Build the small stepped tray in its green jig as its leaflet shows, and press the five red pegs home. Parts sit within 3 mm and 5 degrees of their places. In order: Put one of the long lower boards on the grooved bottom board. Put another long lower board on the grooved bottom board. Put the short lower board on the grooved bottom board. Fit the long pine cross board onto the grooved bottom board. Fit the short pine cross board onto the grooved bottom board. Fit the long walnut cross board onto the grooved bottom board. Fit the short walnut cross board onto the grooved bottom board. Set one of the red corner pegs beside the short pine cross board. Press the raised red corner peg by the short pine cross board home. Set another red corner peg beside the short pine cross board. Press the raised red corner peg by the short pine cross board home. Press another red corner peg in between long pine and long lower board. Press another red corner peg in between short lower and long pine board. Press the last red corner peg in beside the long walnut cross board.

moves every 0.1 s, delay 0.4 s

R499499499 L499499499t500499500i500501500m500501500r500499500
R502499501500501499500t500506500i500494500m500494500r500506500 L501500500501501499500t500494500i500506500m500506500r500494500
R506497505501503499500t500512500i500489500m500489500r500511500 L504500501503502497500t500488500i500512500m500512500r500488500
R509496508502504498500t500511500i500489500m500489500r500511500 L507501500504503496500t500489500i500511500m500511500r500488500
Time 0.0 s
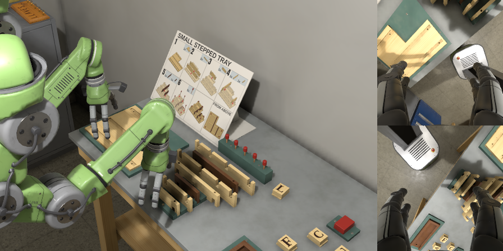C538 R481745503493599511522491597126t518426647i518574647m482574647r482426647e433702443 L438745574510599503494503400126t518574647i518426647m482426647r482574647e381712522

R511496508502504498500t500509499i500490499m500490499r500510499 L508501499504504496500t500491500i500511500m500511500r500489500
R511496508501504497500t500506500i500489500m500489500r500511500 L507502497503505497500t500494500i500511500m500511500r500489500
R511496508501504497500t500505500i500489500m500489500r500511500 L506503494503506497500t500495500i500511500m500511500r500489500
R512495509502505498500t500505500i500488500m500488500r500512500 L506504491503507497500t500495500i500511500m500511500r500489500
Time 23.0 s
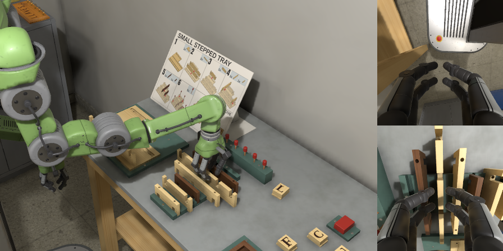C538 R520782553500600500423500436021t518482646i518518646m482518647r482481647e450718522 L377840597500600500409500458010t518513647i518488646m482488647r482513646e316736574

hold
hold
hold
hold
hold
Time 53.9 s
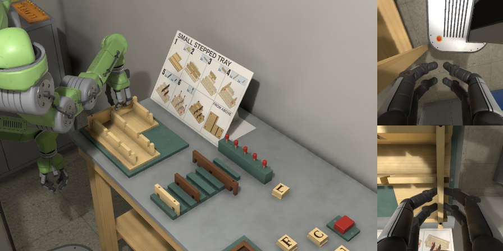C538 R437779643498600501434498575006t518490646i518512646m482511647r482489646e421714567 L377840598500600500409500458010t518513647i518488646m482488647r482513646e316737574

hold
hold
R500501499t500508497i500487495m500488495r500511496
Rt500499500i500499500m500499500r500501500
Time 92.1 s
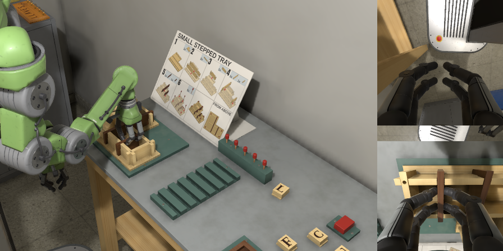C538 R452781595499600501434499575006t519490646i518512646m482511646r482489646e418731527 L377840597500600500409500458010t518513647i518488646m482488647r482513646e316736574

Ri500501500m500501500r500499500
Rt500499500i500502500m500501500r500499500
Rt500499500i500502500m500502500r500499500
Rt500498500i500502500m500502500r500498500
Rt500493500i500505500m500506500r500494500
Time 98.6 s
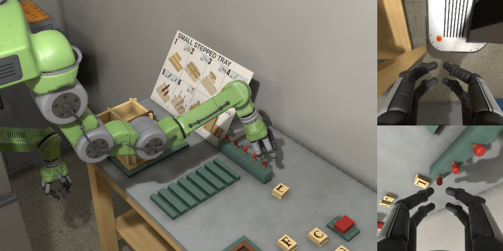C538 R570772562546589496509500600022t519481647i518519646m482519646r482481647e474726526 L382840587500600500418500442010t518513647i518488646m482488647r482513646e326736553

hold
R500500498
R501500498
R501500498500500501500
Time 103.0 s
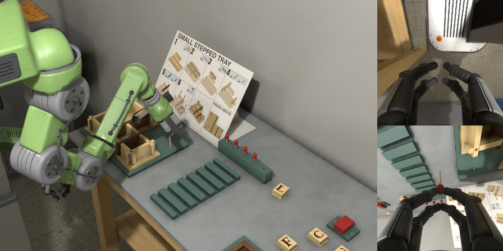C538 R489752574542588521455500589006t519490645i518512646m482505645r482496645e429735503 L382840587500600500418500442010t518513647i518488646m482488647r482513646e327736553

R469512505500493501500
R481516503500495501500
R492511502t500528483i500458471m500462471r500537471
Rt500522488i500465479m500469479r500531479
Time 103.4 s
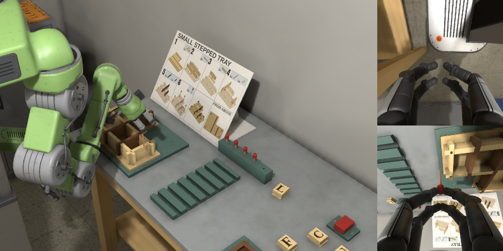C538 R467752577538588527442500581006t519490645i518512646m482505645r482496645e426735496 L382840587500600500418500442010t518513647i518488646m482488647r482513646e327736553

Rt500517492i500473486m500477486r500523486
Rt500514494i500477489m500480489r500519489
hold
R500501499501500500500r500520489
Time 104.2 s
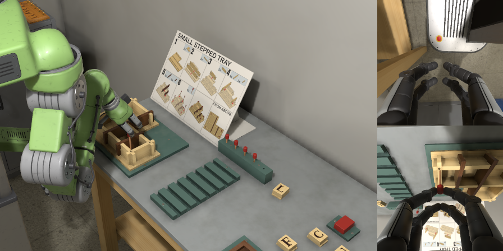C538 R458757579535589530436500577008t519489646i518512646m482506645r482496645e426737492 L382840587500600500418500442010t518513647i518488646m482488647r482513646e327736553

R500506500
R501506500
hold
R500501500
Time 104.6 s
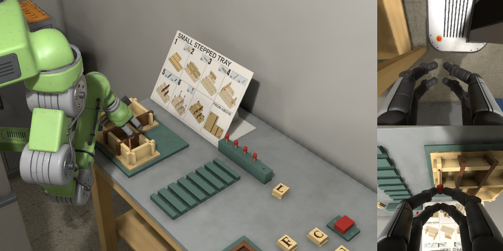C538 R458759578535588531436498577008t519489646i518512646m482506645r482496645e426738491 L382840587500600500418500442010t518513647i518488646m482488647r482513646e327736553

hold
hold
R500503500e500505501 Le498504499
R500506500
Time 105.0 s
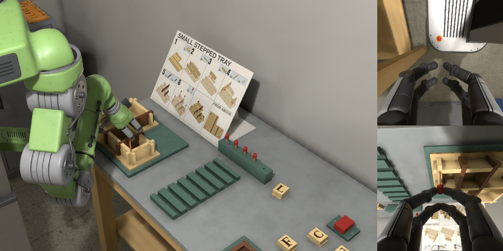C538 R458761579535588531436498577008t519489646i518512646m482506645r482496645e426738490 L382840587500600500418500442010t518513647i518488646m482488647r482513646e327736553

R500508499
R500507500
R500508500
R500506500
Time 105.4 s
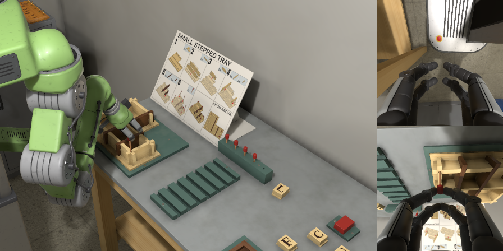C538 R458762579535588531436498577008t519489646i518512646m482506645r482496645e426740490 L382840587500600500418500442010t518513647i518488646m482488647r482513646e326737553

R501503500
hold
hold
R500501500t500518491i500475488m500478487r500522487
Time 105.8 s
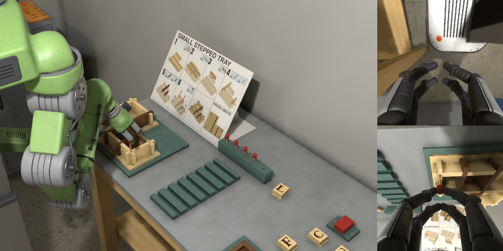C538 R458765578535588531436498577008t519489646i518512646m482506645r482496645e425740489 L382840587500600500418500442010t518513647i518488646m482488647r482513646e326737553

Rt500515493i500479491m500481490r500519490
Rt500505498i500493497m500493497r500507497
Rt500499500i500501500m500501500r500499500
Rt500498500i500501500m500501500r500499500
Rt500498500i500501500m500501500r500498500
Rt500498500i500502500m500502500r500498500
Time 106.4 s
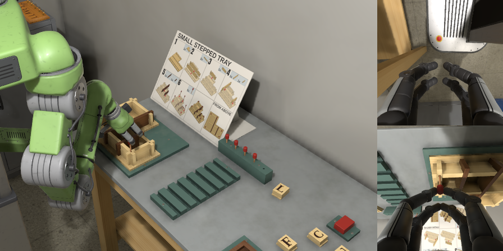C538 R458765579535588531436498577008t519489646i518513646m482506646r482495646e425741489 L382840587500600500418500442010t518513647i518488646m482488647r482513646e326737553

Rt500495500i500506500m500507500r500493500
Rt500493500i500507500m500511500r500489500
Rt500496500i500504500r500489500
Rt500498500i500501500r500493501
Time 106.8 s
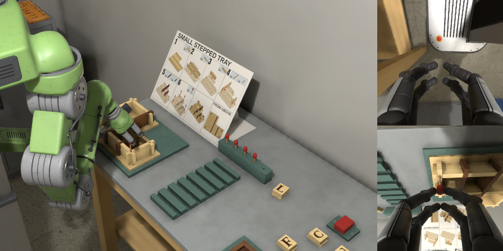C538 R458766579534589531436498577013t519486647i518515646m482508646r482493646e425741489 L382840587500600500418500442010t518513647i518488646m482488647r482513646e326737553

R500499500r500496501
R500493500
R500487500m500501500
R499485500
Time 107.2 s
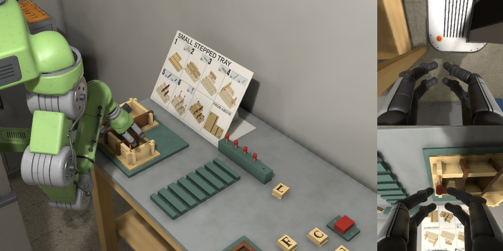C538 R458766579535588531436498577024t519480647i518521646m482518646r482482646e425741489 L382840587500600500418500442010t518513647i518488646m482488647r482513646e326737553

R499487500
R499492500
hold
hold
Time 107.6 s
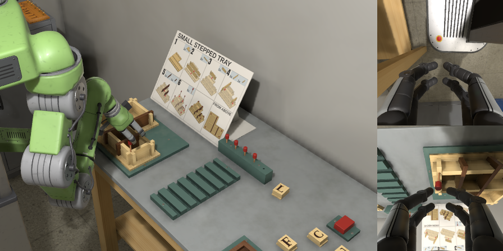C538 R458761579535588531436498577024t519480647i518520646m482520646r482480647e426739491 L382840587500600500418500442010t518513647i518488646m482488647r482513646e326737553

hold
hold
hold
R501500500
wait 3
R500501497t500505500i500495500m500496500r500505500
R500501494
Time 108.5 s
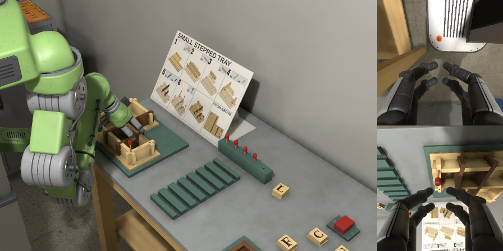C538 R458759579535588531436498577024t519480647i518520646m482520646r482480647e426739491 L382840587500600500418500442010t518513647i518488646m482488647r482513646e326737553

R501502495t500505500i500495500m500496500r500506500
Rt500505500i500495500m500496500r500506500
R500502500t500505500i500495500m500496500r500506500
R500502500t500505500i500495500m500496500r500506500
R500502500t500505500i500495500m500496500r500506499
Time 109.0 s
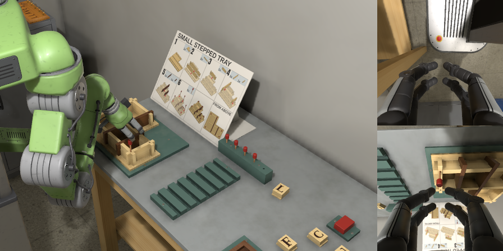C538 R458760577535588531436498577015t519485647i518516646m482516646r482485647e425739490 L382840587500600500418500442010t518513647i518488646m482488647r482513646e326737553

R500502500t500505500i500495500m500496500r500506499
R500502500t500505500i500495500m500496500r500504500
R500503500i500495500m500496500
R500506501m500496500
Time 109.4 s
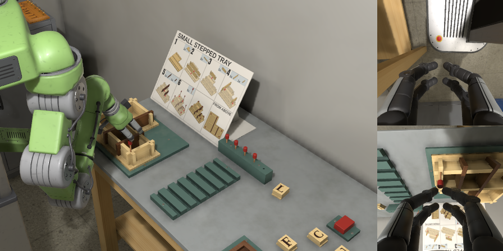C538 R458761577535588531436498577003t519491647i518510647m482512646r482492647e425739489 L382840587500600500418500442010t518513647i518488646m482488647r482513646e326737553

R500509501m500495500
R501510501t500504498i500494497m500496498r500505498
R500509501t500509496i500488494m500491495r500511495
R500511501i500487494m500490495r500513494
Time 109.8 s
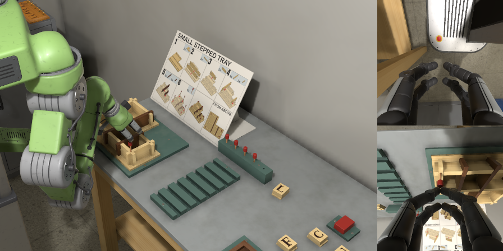C538 R458762577535588531436498577000t519494647i518507648m482509647r482494647e425740489 L382840587500600500418500442010t518513647i518488646m482488647r482513646e326737553

R500514501t500510496i500485493m500489495r500513494
R501516501t500511495i500483492m500488494r500514493
R501514501i500482492m500486494r500515493
R501513501t501512494i500481491m500485493r500516492
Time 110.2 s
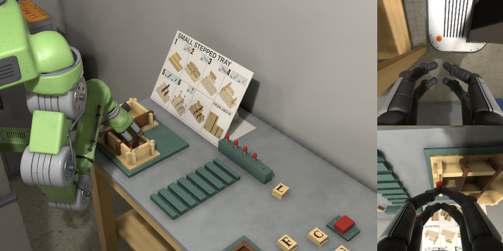C538 R458764578535588532436498577000t518495647i518508647m482507646r482496647e425741489 L382840587500600500418500442010t518513647i518488646m482488647r482513646e326737553

R501513501t501513494i500479490m500484492r500517491
R501513500t500514493i500478489m500483491r500518490
R501512500t500515493i500477488m500481490r500519489
R501510500t500516492i500475487m500480490r500520489
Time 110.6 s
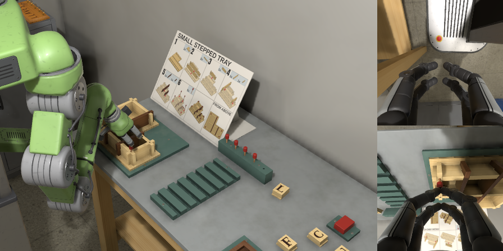C538 R458769578535588531436498577000t518495647i518508648m482507646r482496646e425742488 L382840587500600500418500442010t518513647i518488646m482488647r482513646e326737553

R501508501i500474486m500479489r500521488
Rt500517491i500473485m500478488r500522487
R502508500t500518490i500472484m500477487r500524486
Rt501519490i500471483m500476486r500525485
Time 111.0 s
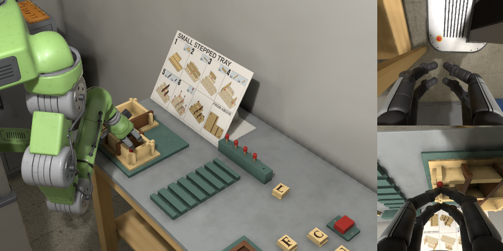C538 R457771578535588532436498577000t518495647i518508648m482507646r482497646e425742488 L382840587500600500418500442010t518513647i518488646m482488647r482513646e326737553

Rt501520489i500469482m500475485r500526484
hold
R501505500t500512493i500478488m500483491r500517490
R501503500t500497498i500496495m500499497r500499497
R501501500t500487500i500509499m500511501r500486500
R501499500t500486501i500512500m500512501r500485501
R505491499501501500500t500487502i500513501m500510502
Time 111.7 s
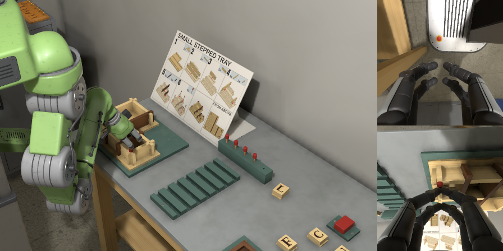C538 R457771578534588532436498577000t518495647i518508648m482507646r482497646e425742488 L382840587500600500418500442010t518513647i518488646m482488647r482513646e326737553

R511483498501503500500t500496501i500506501
R524482498500505500500i500501500
R536488498499508499500t500501500
R547494497499510499500
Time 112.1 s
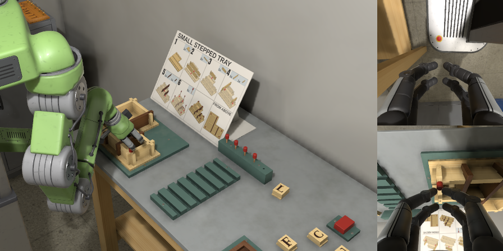C538 R458771579534589531436498577018t518482647i518516646m482516646r482485646e425742488 L382840587500600500418500442010t518513647i518488646m482488647r482513646e326737553

R552498497500511499500
R555499496500512499500
R555499496500512499500
R555499496500512499500
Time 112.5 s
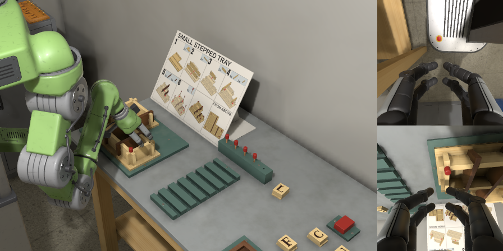C538 R469765578537588528443498582023t518481647i518519647m482519647r482481647e425741494 L382840587500600500418500442010t518513647i518488646m482488647r482513646e326737553

R555500496500512499500
R555500496499513499500
R554500496499512499500
R554499496500512499500
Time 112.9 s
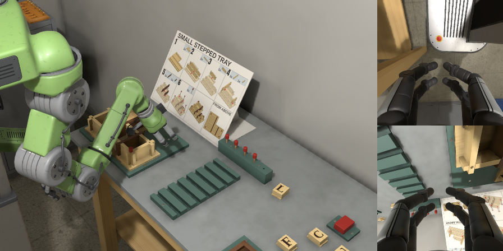C538 R492764576541588522457498590023t518481647i518519647m482519647r482481647e430741504 L382840587500600500418500442010t518513647i518488646m482488647r482513646e326737553

R555499496500512499500
R554499496500512499500
R554499496500512498500
R554499496500512498500
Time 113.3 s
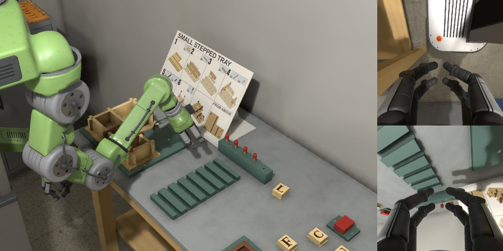C538 R515765574545588514473499596023t518481647i518519647m482519647r482481647e441740514 L382840587500600500418500442010t518513647i518488646m482488647r482513646e326737553

R554500497499512499500
R553501497499512499500
R550505497500511499500
R537514497501508499500
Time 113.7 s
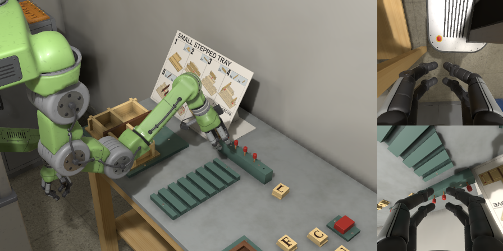C538 R537765572547588505490499599023t518481647i518519647m482519647r482481647e455735523 L382840587500600500418500442010t518513647i518488646m482488647r482513646e326737553

R522522498501505499500
R509523499
R502518500
R499511501
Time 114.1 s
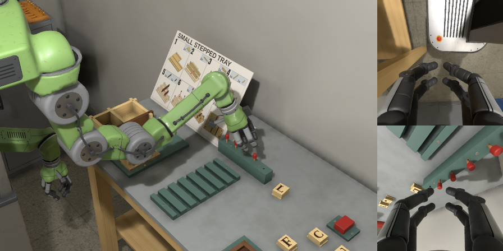C538 R559766571547588497506500600023t518481647i518519647m482519647r482481647e470728529 L382840587500600500418500442010t518513647i518488646m482488647r482513646e326737553

hold
hold
hold
hold
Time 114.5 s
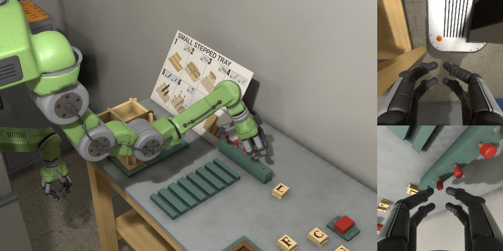C538 R563774570547588496509500600023t518481647i518519647m482519647r482481647e471729529 L382840587500600500418500442010t518513647i518488646m482488647r482513646e326737553

hold
R498499499
hold
R498499499
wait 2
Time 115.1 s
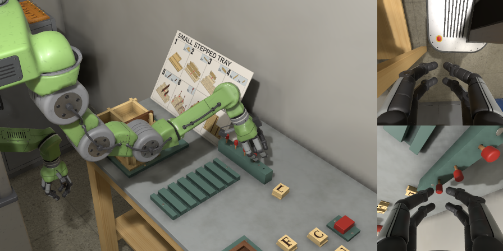C538 R563775570548588496509500600023t518481647i518519647m482519647r482481647e470730529 L382840587500600500418500442010t518513647i518488646m482488647r482513646e326737553

hold
Rt500506500i500495500m500495500r500505500
R499500499
Rt500506500i500495500m500495500r500505500
Rt500506500i500495500m500495500r500505500
Rt500506500i500495500m500495500r500505500
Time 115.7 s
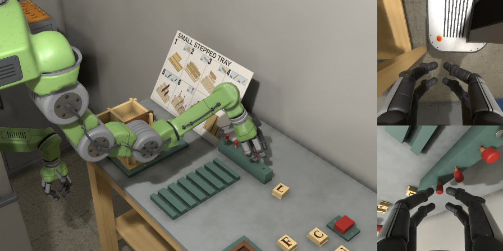C538 R563775570548588496509500600022t518481647i518519647m482519647r482481647e470730529 L382840587500600500418500442010t518513647i518488646m482488647r482513646e326737553

Rt500501500i500500499m500495500r500505500
Rt500500499m500494500r500506500
Ri500499499m500494500r500506500
Rt500510496i500489496m500492496r500508496
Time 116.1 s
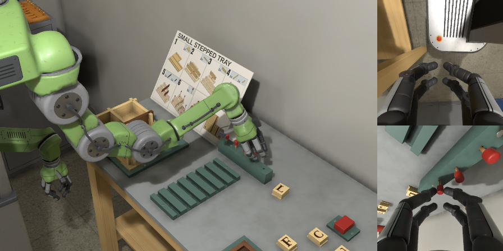C538 R563776570548588496509500600011t518488648i518515647m482512647r482488647e470730529 L382840587500600500418500442010t518513647i518488646m482488647r482513646e326737553

Rt500522489i500471486m500475484r500525484
Rt500532480i500458472m500462470r500538470
R499497500t501533478i500454467m500460467r500540467
R499488500m500461468r500539468
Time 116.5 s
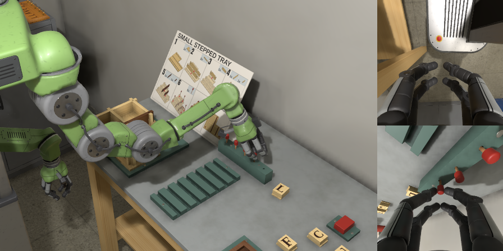C538 R563776570548588496509500600012t518488647i518516647m482507647r482493647e470730529 L382840587500600500418500442010t518513647i518488646m482488647r482513646e326737553

R499476500t500532479
R498463500
R495456500500499500500t500529482i500457471m500464472r500536472
R482457503499496500500t500524486i500463478m500470479r500530479e493489501 Le499500500
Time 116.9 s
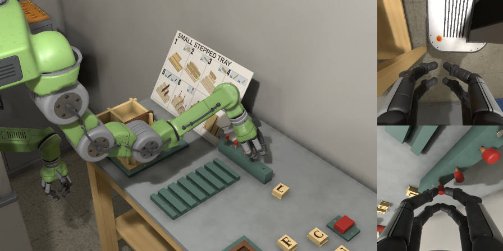C538 R563775570548588496509500600007t518491646i518514646m482504645r482495645e470730529 L382840587500600500418500442010t518513647i518488646m482488647r482513646e326737553

R467465507499492500500t500527484i500459474m500466475r500534475
R453479510500489500500t500530481i500456469m500463471r500537471
R446491511500487501500t500532480i500454467m500461469r500539469
R444499511499486501500
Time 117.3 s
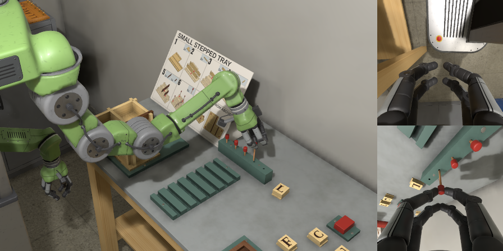C538 R561760570548588497508499600007t518491646i518514646m482505645r482495645e470726530 L382840587500600500418500442010t518513647i518488646m482488647r482513646e326737553

R444500512499486501500t500531480
R444501512500486501500
R444501512500486501500
R443501512500486501500
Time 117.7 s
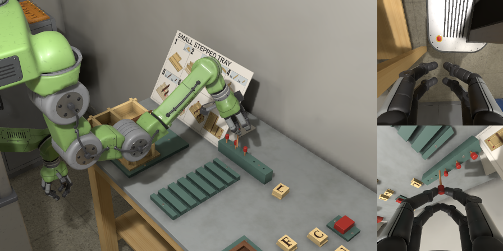C538 R542752575548588505491500600006t518492646i518514646m482504645r482495645e457730526 L382840587500600500418500442010t518513647i518488646m482488647r482513646e326737553

R443501512500486500500
R444501512499486500500
R444501512499485501500
R444501512500485501500
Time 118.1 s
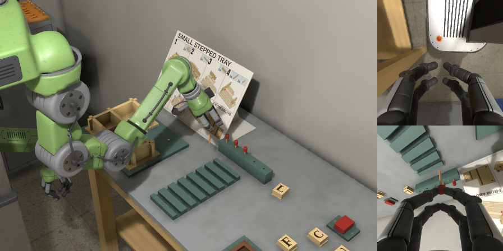C538 R519752580546587514471500596006t518492646i518514646m482504645r482495645e444734520 L382840587500600500418500442010t518513647i518488646m482488647r482513646e326737553

R445502512500486501500
R449504511500487501500
R456506510500489501500
R469512507500492501500
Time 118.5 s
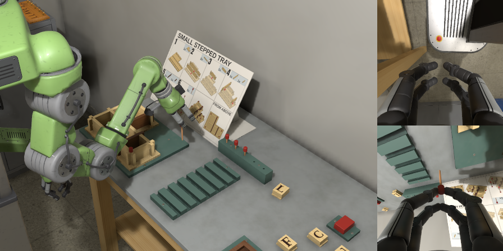C538 R496752586543587523453500588006t518492646i518514646m482504645r482495645e435737513 L382840587500600500418500442010t518513647i518488646m482488647r482513646e326737553

R481515505500495501500
R491512502500497501500t500529483i501457470m500464472r500536472
Rt500523488i501463478m500470480r500530480
Rt500517492i501471485m500478487r500522487
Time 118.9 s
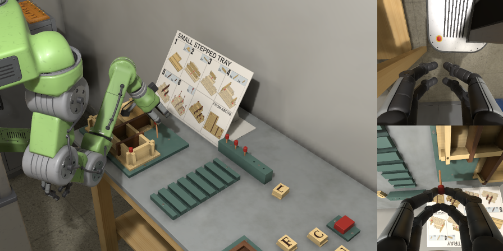C538 R478753590539587529440500580006t518492646i518514646m482504645r482495645e431738510 L382840587500600500418500442010t518513647i518488646m482488647r482513646e326737553

Rt500515494i501475488m500482490r500518490
Rt500515493i501475488
Ri501475488
R501500500
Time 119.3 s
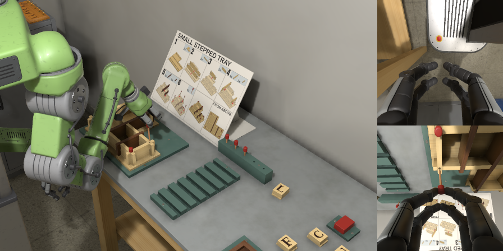C538 R473758591537588531436500577007t518491646i518514646m482505645r482495645e430740507 L382840587500600500418500442010t518513647i518488646m482488647r482513646e326737553

hold
hold
hold
R500501499
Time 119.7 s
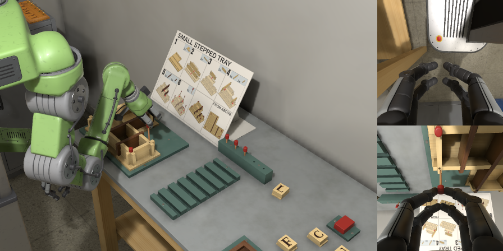C538 R473758591537588531436500577008t518490647i518514646m482505645r482495645e430740508 L382840587500600500418500442010t518513647i518488646m482488647r482513646e326737553

R500502498500500499500
R500503498
R500504499
R500506499
R500506499
